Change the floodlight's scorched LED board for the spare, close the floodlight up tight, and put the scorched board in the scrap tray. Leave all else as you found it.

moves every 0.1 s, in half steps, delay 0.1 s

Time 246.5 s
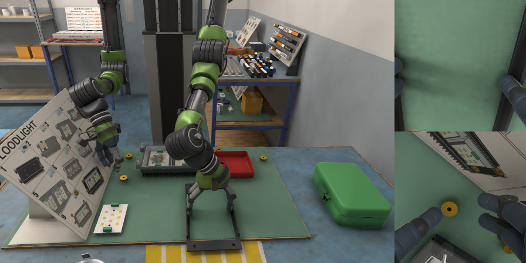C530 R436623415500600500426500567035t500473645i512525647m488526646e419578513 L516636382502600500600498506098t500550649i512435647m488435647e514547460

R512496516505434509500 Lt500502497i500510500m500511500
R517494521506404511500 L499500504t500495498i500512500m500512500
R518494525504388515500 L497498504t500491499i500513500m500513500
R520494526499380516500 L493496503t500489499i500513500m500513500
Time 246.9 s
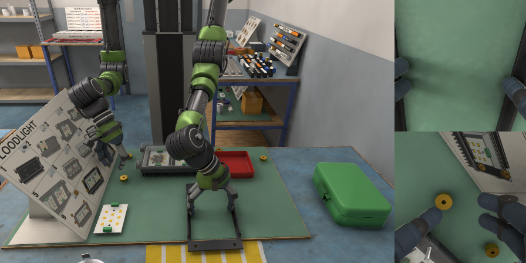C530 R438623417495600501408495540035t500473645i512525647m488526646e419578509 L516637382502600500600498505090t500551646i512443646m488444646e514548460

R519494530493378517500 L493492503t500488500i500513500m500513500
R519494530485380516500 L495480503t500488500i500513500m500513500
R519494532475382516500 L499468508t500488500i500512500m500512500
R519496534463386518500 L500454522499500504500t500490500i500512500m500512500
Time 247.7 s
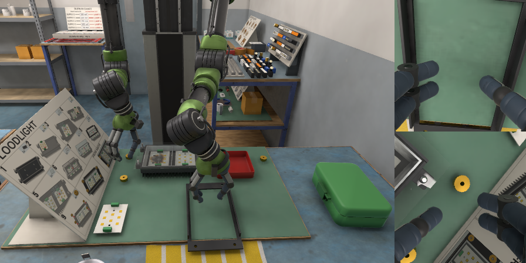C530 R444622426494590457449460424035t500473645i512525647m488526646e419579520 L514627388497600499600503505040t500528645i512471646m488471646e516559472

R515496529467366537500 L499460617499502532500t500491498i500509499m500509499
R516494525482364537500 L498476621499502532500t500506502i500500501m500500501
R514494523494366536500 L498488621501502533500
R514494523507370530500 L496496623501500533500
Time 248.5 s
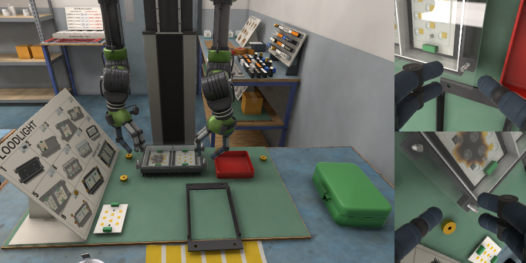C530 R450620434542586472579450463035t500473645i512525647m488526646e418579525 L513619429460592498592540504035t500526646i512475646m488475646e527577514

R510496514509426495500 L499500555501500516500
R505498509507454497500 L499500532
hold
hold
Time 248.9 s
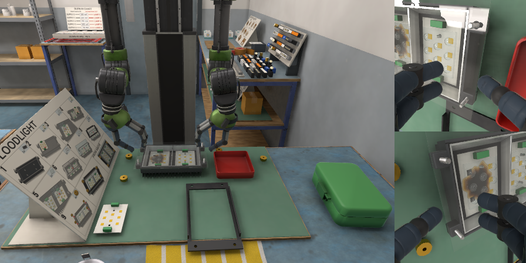C530 R452619437550587500587450501035t500473645i512525647m488526646e419578520 L512619440450587498587550504035t500526646i512475646m488475646e528579525

hold
R502502502 L500502502
R506520501500498500500 L498518502
R508538499 L496536501498498502500
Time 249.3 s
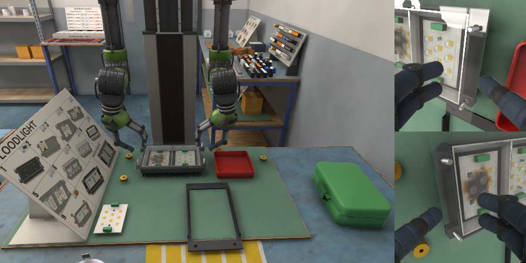C530 R452620438550587502587450503035t500473645i512525647m488526646e419578519 L512620440450587498587550504035t500526646i512475646m488475646e528579525

R508544499 L496546501
R504540501 L498540502
R504526503 L498526502
R506514503498500500500 L493514503
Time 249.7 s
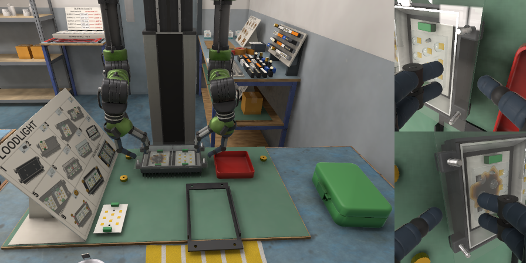C530 R453627437550587503587450504035t500473645i512525647m488526646e419578519 L511627440450586497586551504035t500526646i512475646m488475646e528579527

R514506502 L486506502
R520502503 L480502501
R524500502 L478500500
R522498502 L478498500
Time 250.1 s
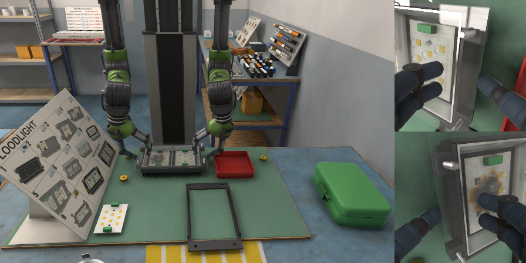C530 R456628438550587502587450504035t500473645i512525647m488526646e419578520 L509628440450586497586550504035t500526646i512475646m488475646e528579527

R516498503 L484498501
hold
Rt500502500
Rt500503500
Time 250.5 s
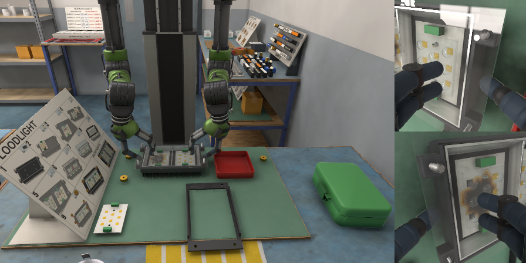C530 R458628438550587502587450504037t500471646i512525647m488526646e420578519 L507628440450586497586550504037t500529646i512475646m488475646e528579526

Lt500497499
Rt500501500i500496500m500496500 Lt500498499i500504500m500504500
R500496500t500504499i500498500m500498500 Lt500495499i500502500m500502500
Rt500508498i500495499m500496499 L498494502t500491498i500505499m500505499
R500494500t500513496i500493498m500494498 Lt500486496i500507498m500507498
R502492502t500514496i500492498m500492498 L500492502t500486496i500508498m500507498
R502492502i500492498 L500492500t500486496i500508498m500507498
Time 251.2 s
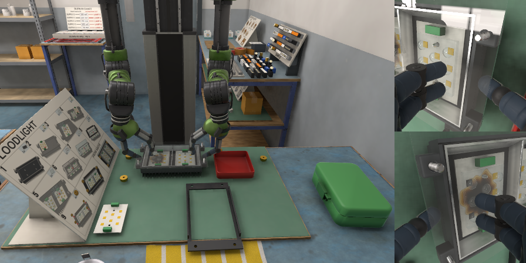C530 R458628437550587502586450504033t500472645i512523646m488522646e420578519 L506628440450586497586550504031t500527645i512479646m488479646e528579526

R502490502 L498490500
R502488502 L498488500
R502482502i500494498 L498482502
R502470502 L498470502
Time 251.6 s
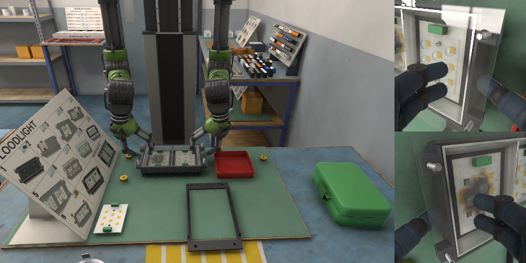C530 R458627438551586502586449504031t500473645i512521646m488521645e419578519 L507627440449586497586551504029t500526645i512480646m488480645e528579526

R502458498 L498458498
R513456482 L509456481
R525464462 L521464461
R541478434 L535478435
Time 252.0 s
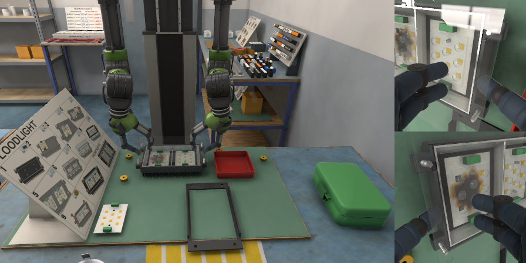C530 R459621437551586502586449504030t500473645i512520645m488521645e420578518 L507621439449586497586551504029t500526645i512480646m488480645e528578525

R551490415 L546490416
R556494404i500497499 L554494406
R559496402 L554496404
R560496405 L554496404
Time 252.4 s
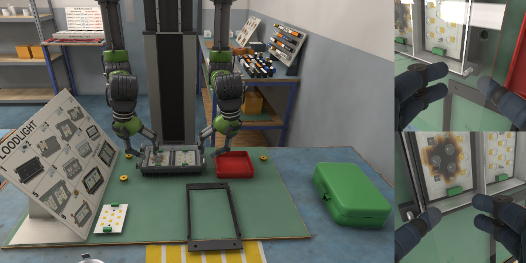C530 R466619424551586503586449504030t500473645i512520645m488521645e425576503 L515619426448586497585552504028t500526645i512480646m488481645e528577512

R558496404 L554496404
R558496404 L554496404
R559496402 L555496402
R559496402 L555496402
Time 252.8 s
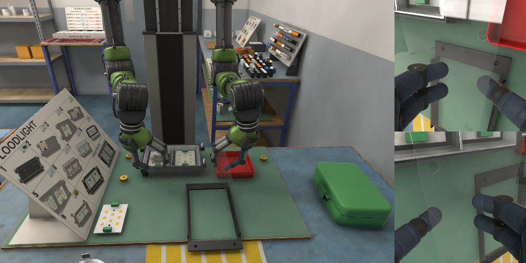C530 R476619406551586503586449504030t500473645i512520645m488521645e432570486 L524619409448586497585552504028t500525645i512480646m488481645e531573495

R559496402 L554496404
R556498408 L552498409
R550502419 L546504418
R536522443 L532522442t500487496m500503500
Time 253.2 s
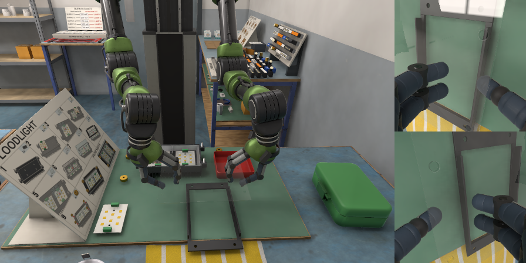C530 R486619389551586503586449504030t500473645i512520645m488521645e440558469 L534619392448586498585552505028t500525645i512480645m488481645e536564478

R521542469 L517542468
R510556491 L504556490
R504556501 L498558500
R501546504 L496548501
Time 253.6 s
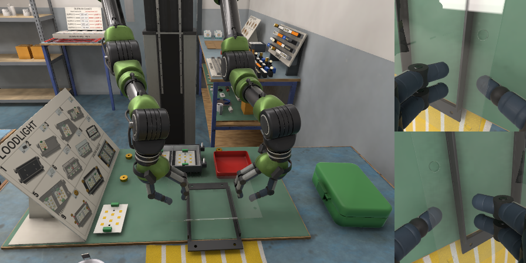C530 R491626381551586503586449504030t500473645i512520645m488521645e445547458 L539626384448586497585552505027t500525645i512480645m488481645e538558470

R501534504 L496536501
L496520501
R501504504
hold
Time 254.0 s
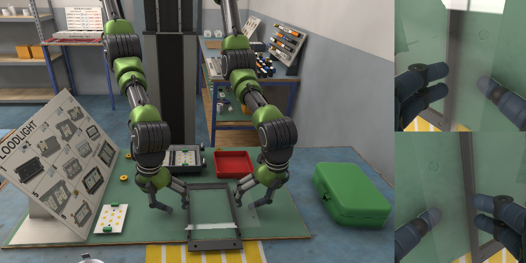C530 R491634381551586503586449504030t500473645i512520645m488521645e447542454 L539633384448586497585552504027t500525645i512480645m488481645e539556468

Rt500513496i500498500m500494498
hold
Rt500510497m500495498 Lt500490497i500505499
Rt500503499i500499500m500499500 Lt500497499i500502500m500501500
Rt500499500i500501500m500501501 Lt500501500i500499500m500499500
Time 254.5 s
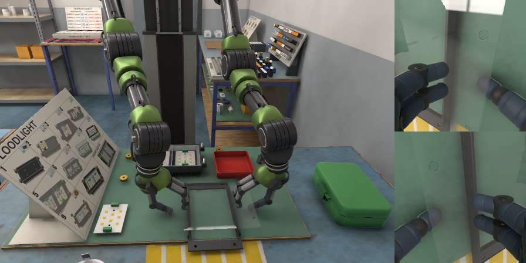C530 R491634381551586503586449504030t500473645i512520645m488520645e447541454 L539633383448586497586552504028t500525645i512480645m488481645e539556468

Rt500498500i500502500m500503501 Lt500502500i500497500m500497500
R499494506t500497500i500504500m500505501 Lt500502500i500495500m500496500
Rm500504500 Lt500503500i500495500m500495500
hold
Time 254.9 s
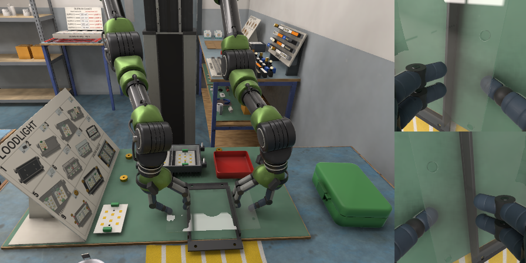C530 R491634381550586502586450504037t500468645i512522645m488523646e447541454 L539634383449586497586551504035t500530645i512478645m488479645e538556468

R495496503500500500500t500501500
L502496502t500500499
R485496504 L510496504
R477496504 L520498503t500499499
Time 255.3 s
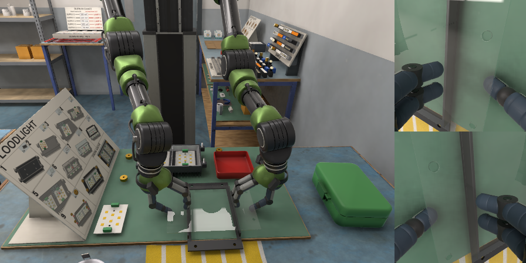C530 R491634381550586503586450504039t500468645i512524645m488525646e448540453 L539634383449586497586551504040t500533645i512475645m488476645e538556468

R469496505 L526498504
R469494505t500501499 L528494505t500498500
R475480504i500502500m500502500 L520480503t500498501i500497501m500497501
R483464503t500501500i500504501m500503501 L514462502i500496501m500496501
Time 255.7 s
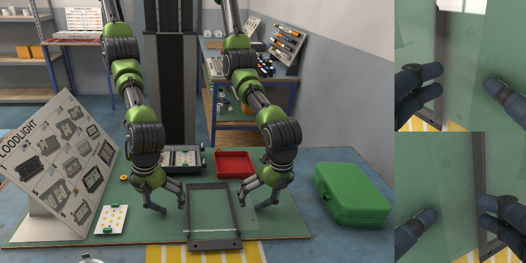C530 R487633381550587503586450504038t500469645i512524645m488525646e445545456 L544633384450586497586551504039t500531645i512475645m488476645e540556468

R491450503i500504502m500504501 L506450503m500496501
R495450503i500504502 L501452504
R497466504 L499466504
R497482504 Li500499500m500499500
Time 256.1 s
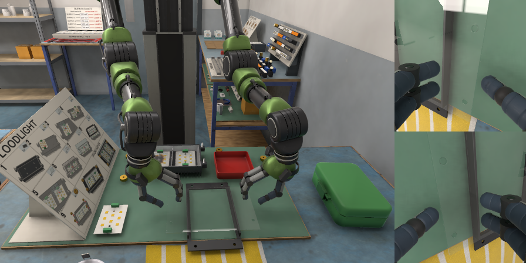C530 R485626381550587502586450504042t500470645i512528647m488529646e442550460 L545626384450586497586550504041t500530646i512472646m488472646e541557469

Lt500501500
hold
hold
hold
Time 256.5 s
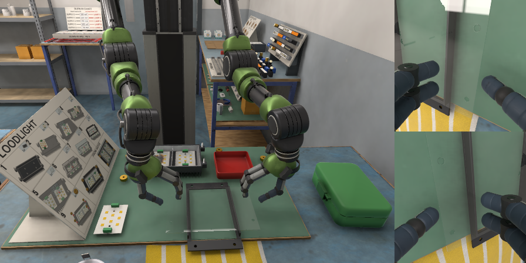C530 R485625381550587503586450504042t500470645i512529647m488529646e442550460 L545625384450586497586550504043t500531646i512471646m488471646e541557469

hold
L497496504
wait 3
R497492504 L498492502
R497480504e501478496 L498480502e499478494
R497462504e501458494 L497462504e501460494
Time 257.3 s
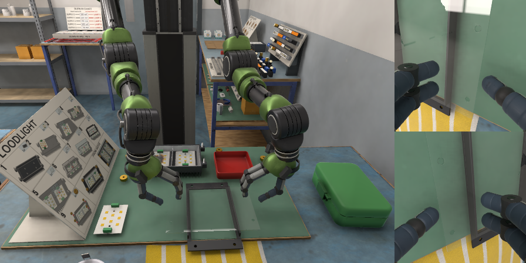C530 R485624381550587503586450504042t500470645i512529647m488529646e442550460 L545624384450586497586550504043t500531646i512471646m488471646e540557470

R498446502e501442494 L499446504e501444494
R497438504e501440494 L499438504e501442494
R497440504e501442494 L500438502e501442494
R497448504e501442494 L498448502e501442492
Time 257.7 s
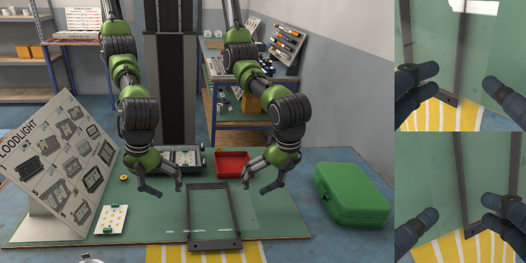C530 R485616381550587502586450504042t500470645i512529647m488529646e442543460 L545616384450586497586550504043t500531646i512471646m488471646e540550470

R498466502e503450492 L498464502e499452492
hold
hold
hold
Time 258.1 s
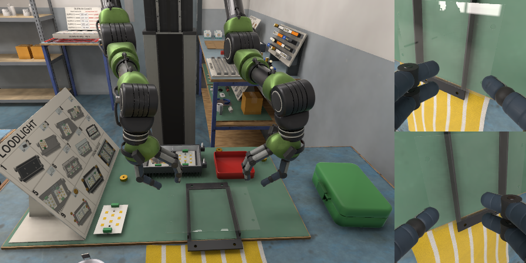C530 R485610381550587503586450504042t500470645i512529647m488529646e442535460 L545610384450586497586550504043t500531646i512471646m488471646e540542470

hold
R499496504
hold
R491500517500490502500 L486500514501500496500
R473504540499474508500 L462504534501500492500
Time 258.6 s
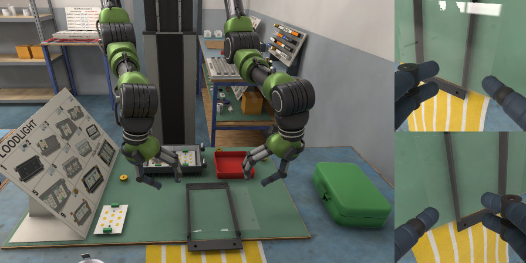C530 R485610381550587503586450504042t500470645i512529647m488529646e442536460 L545609384450586497586550504043t500531646i512471646m488471646e540542470

R454508569498456514500 L436510558500500488500
R440510591495442519500 L414514577501500484500
R434512607492432521500 L402516587501500482500
R431514612490428521500 L398516589501500480500
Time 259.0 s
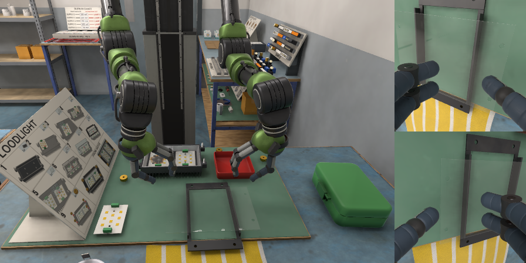C530 R479611391542590512587456524042t500470645i512529647m488529646e439544469 L536611392455589497589545504043t500531646i512471646m488471646e534550479

R431516612489428520500 L398518589501500480500
R431518612487428520500 L398518589501500480500
R431518612485426518500 L398520589503500480500
R431516612483426515500 L398518589503500482500
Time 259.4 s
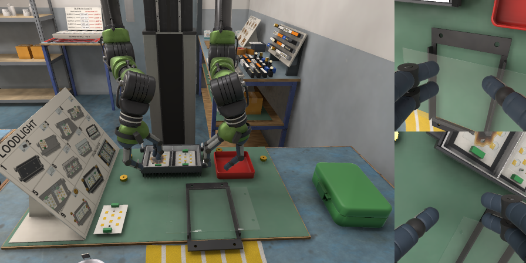C530 R466614410523595519572470562042t500470645i512529647m488529646e432557490 L518615407467594498594533505043t500531646i512471646m488471646e526557494

R430516614480426513500 L398518589501500482500
R428516616478428511500 L398518591501502482500
R430516614478430509500 L400518589501502482500
R433514609479432507500 L405518584503500482500
